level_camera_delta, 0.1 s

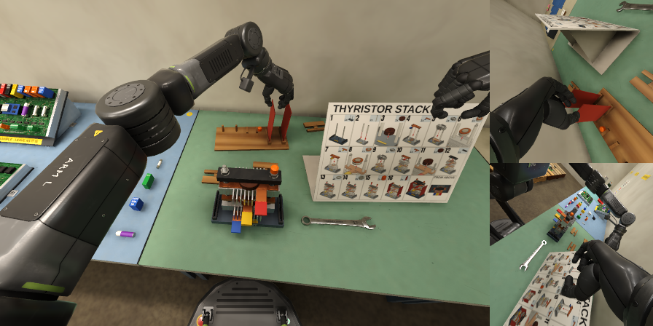R 400 245 302, 0 100 0, -100 0 0, 17, tips 17 25 107, 17 69 108, 6 44 75, -10 40 66, -21 39 59. L 99 376 539, 0 95 31, -99 -3 11, 18, tips 15 -30 124, 21 -63 126, 4 -63 125, -13 -64 122, -28 -66 109. Base. Head 0 48. Camera 562, 0 79 62, 100 0 0

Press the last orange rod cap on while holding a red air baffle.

R500500500500500500501t501499500i500500500m500500500r500500499l500500500 L500500500500500500501t500500500i500500500m500500500r500499500l500500500 B500500500 E501500
